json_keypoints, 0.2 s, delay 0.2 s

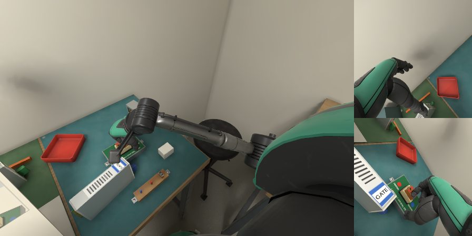R 430 -73 85, 7 -12 -99, 84 55 -1, 22, tips 14 21 124, 15 73 126, 6 43 74, -10 41 66, -22 39 59. L 560 171 334, 0 0 -100, -100 0 0, 96, tips 15 12 123, 21 -106 124, 4 -106 125, -13 -107 122, -28 -104 102. Base. Camera 95 -44 526, 59 -38 -71, -52 -85 3
{"right": {"points": [421.6, -58.4, 203.3, 412.8, -84.8, 84.7, 447.6, -61.9, 84.4], "thumb": [14.4, 21.2, 124.4], "index": [15.0, 72.7, 125.7], "middle": [6.5, 43.1, 73.7], "ring": [-10.1, 40.7, 65.7], "little": [-21.6, 39.4, 58.9]}, "left": {"points": [560.1, 171.4, 454.4, 502.0, 171.3, 334.4, 618.0, 171.4, 334.3], "thumb": [15.1, 12.0, 123.1], "index": [21.1, -105.7, 124.2], "middle": [4.0, -106.2, 125.3], "ring": [-12.5, -106.9, 121.6], "little": [-28.1, -104.4, 102.2]}, "base": [0.0, 0.0, 0.000]}

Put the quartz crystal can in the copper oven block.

{"right": {"points": [388.2, -81.7, 205.1, 384.0, -106.2, 85.8, 410.7, -74.1, 85.6], "thumb": [14.5, 20.7, 124.4], "index": [15.0, 73.2, 125.7], "middle": [6.5, 43.2, 74.0], "ring": [-10.1, 39.8, 66.2], "little": [-20.6, 39.4, 59.7]}, "left": {"points": [560.1, 171.5, 454.4, 502.1, 171.5, 334.4, 618.1, 171.5, 334.3]}}
